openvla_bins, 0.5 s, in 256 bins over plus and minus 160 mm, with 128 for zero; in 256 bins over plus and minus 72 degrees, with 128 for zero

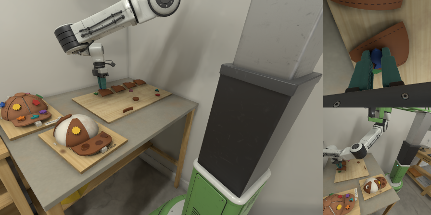R -379 -135 1033, 0 91 41, 77 26 -58, 18. Base. Camera 1304, 8 -88 -47

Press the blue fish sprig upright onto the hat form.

129 113 120 128 128 128 1 128 128 128
